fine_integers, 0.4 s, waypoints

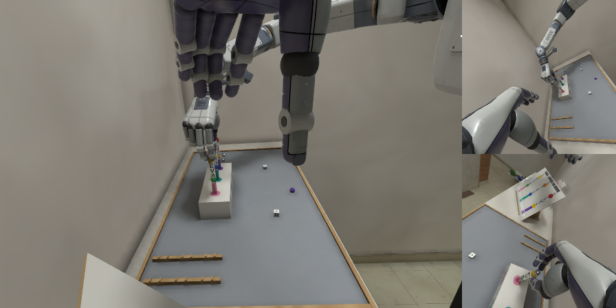R 562 -188 187, -1 0 -100, 19 98 0, 20, tips 15 30 124, 24 65 126, 6 64 125, -10 40 66, -21 39 60. L 478 151 363, 11 -23 -97, -40 88 -26, 96, tips 15 12 123, 21 -106 124, 4 -106 125, -13 -107 122, -28 -104 102. Base. Camera 493 349 408, 3 -92 -39, -100 -1 -7
56194,-18824,18724,-2991,-31199,21,1995,1501,2953,12391,2409,6468,12552,607,6428,12547,-973,4048,6619,-2144,3865,5982,47836,15055,36331,-6470,29892,-3888,9600,1503,1198,12309,2109,-10566,12423,397,-10619,12530,-1253,-10690,12154,-2813,-10439,10221,0,0,0

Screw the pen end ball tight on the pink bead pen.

56484,-18796,18741,10134,-29661,-2,2007,1516,2963,12392,2409,6462,12554,608,6422,12550,-976,4053,6624,-2124,3860,5985,47881,15085,36320,-6470,29900,-3895,9600,1502,1196,12309,2111,-10564,12424,395,-10617,12530,-1256,-10692,12153,-2814,-10437,10222,-4,15,-2
